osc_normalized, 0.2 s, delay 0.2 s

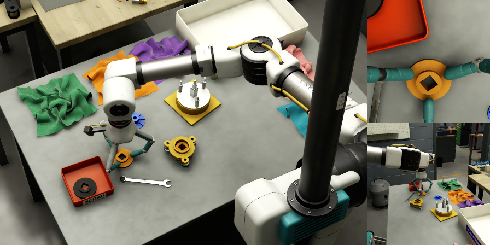R 552 162 -12, 0 0 -100, 70 -71 0, 43, tips 0 -28 167, 24 14 167, -25 14 168. Base. Camera -283 482 1468, 49 -30 -82, -45 -89 6

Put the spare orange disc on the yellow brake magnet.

[-0.001, -0.004, -0.007, 0.000, 0.000, 0.000, 0.51, 0.000, 0.000, 0.000, 0.000, 0.000, 0.000, 0.000, 0.000, 0.000, 0.000, 0.000, 0.000]
